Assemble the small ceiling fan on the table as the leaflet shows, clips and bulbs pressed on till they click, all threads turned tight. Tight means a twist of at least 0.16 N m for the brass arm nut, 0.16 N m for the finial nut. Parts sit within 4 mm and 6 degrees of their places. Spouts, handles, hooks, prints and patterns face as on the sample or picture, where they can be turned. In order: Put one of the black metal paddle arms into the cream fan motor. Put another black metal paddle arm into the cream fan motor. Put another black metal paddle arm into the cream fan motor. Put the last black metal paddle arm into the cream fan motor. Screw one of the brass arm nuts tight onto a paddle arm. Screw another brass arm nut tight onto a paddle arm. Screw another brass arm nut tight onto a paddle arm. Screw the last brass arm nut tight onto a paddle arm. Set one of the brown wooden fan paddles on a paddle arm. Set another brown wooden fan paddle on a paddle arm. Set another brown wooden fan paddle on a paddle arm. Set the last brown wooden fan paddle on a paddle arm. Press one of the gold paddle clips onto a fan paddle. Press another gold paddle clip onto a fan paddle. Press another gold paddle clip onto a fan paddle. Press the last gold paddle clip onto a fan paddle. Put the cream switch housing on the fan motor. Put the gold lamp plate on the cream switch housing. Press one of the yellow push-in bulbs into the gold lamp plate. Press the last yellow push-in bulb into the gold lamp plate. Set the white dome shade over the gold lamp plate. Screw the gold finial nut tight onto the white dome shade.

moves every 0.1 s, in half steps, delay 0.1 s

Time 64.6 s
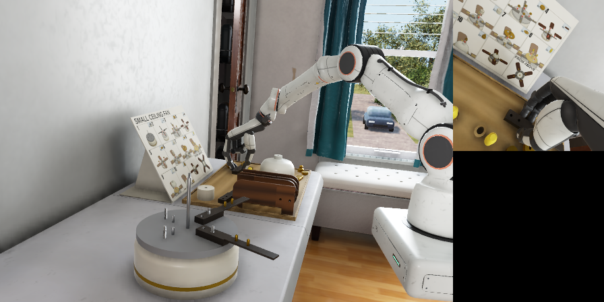C513 R514597627500600499406501533023t523542677i534586678m509586678r486557593l469555584e589497534

Rt500517495i499494498r500500496
Rt500517495i499494498m500494498r500500496l501501496
Rr500500496l501501497
Rr500501496l501501497
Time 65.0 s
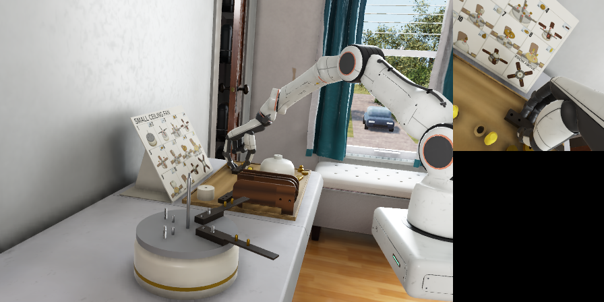C513 R514597627500600499406501533020t523544677i534585678m509585677r486557588l470557580e589497534

Rr500501496l500501497
R499502496t499516496r499501496l500501497
R499492496
R499480496r499501497l500501497
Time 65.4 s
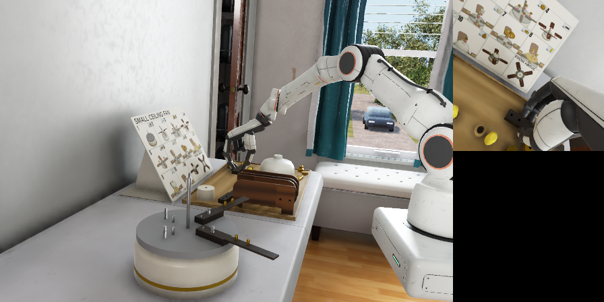C513 R514597627500600500406501533020t523544676i534585678m509585677r486558583l470558576e589496534

R499458498
R499444498
R499446498t501515496m499493497r500502498l500501498
R501464497
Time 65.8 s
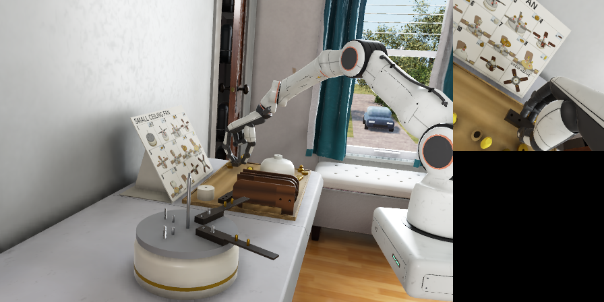C513 R513588627500600500406500533020t522545677i534585678m509586678r486559581l469559573e590493533

R502480499
hold
hold
R501498497
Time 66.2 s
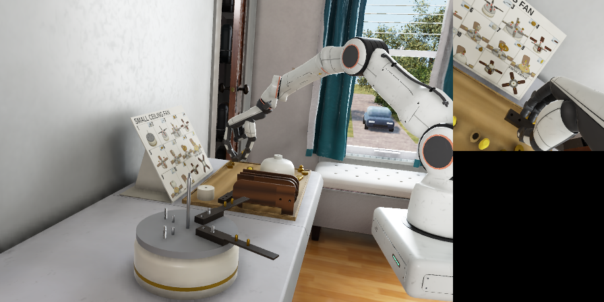C513 R513585627500600500406500533020t522545677i534585678m509586678r486560579l469560572e591492532

R500494496
R498480490500498500500
R496466478500496500500
R489452444500488500500
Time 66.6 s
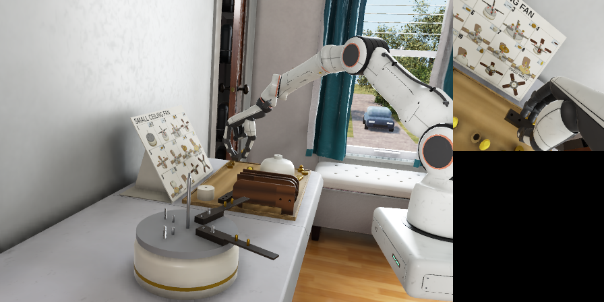C513 R513583625500600500405500532020t522545677i534585678m509586678r486560579l469560572e591491531

R480448411500482500500
R474452390500478500500
R470462381499476498500
R471468376497474499500
